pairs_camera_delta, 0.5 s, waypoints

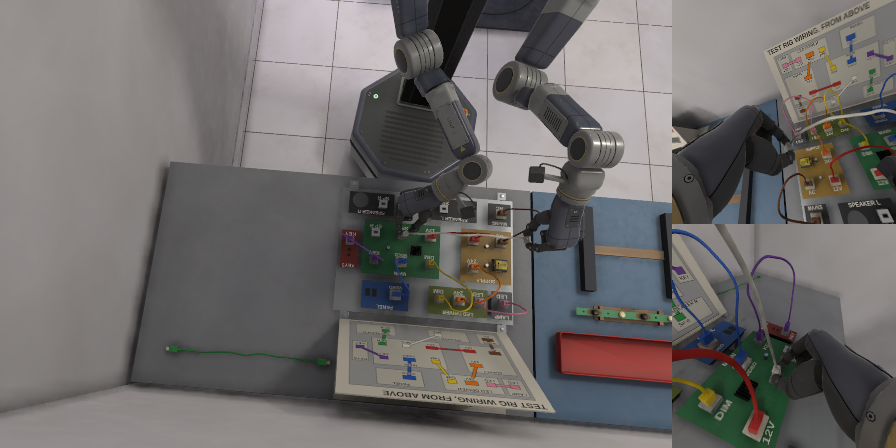R 176 15 1186, -14 65 75, -99 -6 -13, 2, tips 18 34 124, 20 57 126, 6 45 63, -10 43 56, -22 42 51. L 411 33 985, -22 26 94, -13 -96 24, 3, tips 16 -34 124, 16 -58 126, 7 -45 63, -10 -43 56, -22 -42 51. Base. Camera 1206, 1 -24 -97

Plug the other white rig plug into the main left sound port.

R: position x=-1 y=-1 z=+3 rotation rx=+0.0 ry=-0.7 rz=-2.7 grip=-2 thumb thumb_x=+1 thumb_y=+23 thumb_z=-9 index index_x=+1 index_y=-24 index_z=-11 middle middle_x=+0 middle_y=+0 middle_z=+1 ring ring_x=+0 ring_y=+0 ring_z=+0 little little_x=+0 little_y=+0 little_z=+0 | L: position x=+0 y=+0 z=+0 grip=-3 thumb thumb_x=+1 thumb_y=-9 thumb_z=-3 index index_x=+1 index_y=+10 index_z=-3 middle middle_x=+0 middle_y=+0 middle_z=+0 ring ring_x=+0 ring_y=+0 ring_z=+0 little little_x=+1 little_y=+0 little_z=+0 | base forward=+0 left=+0 turn_left=+0.0
